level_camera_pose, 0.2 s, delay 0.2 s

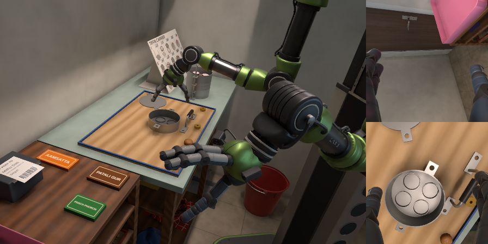R 10 545 1163, -1 96 27, 97 -5 23, 126, tips 0 -77 144, 12 76 145, -12 76 145. L 37 339 367, -87 34 -36, 31 94 13, 126, tips 0 75 145, 12 -74 147, -12 -74 147. Base. Camera 663, 6 49 87, 99 -12 0
R503636541499596527597495523126t500500500i500500500m500500500 L509585342413534464531594513126t500500500i500500500m500500500 B500500500

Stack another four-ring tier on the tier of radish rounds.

R496643527485595529590502543126t500480487i500520487m500520487
